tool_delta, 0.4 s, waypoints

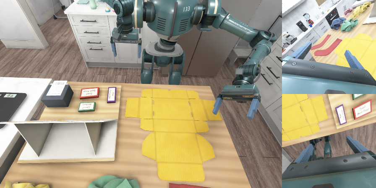R -63 388 575, 0 100 0, -100 0 8, 110. L 346 427 264, -53 28 -80, -49 67 56, 110. Base. Camera 660, 1 77 64, 100 -2 0

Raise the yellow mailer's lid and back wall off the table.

R500500500500500500500 L460554512484449427500 B500500500
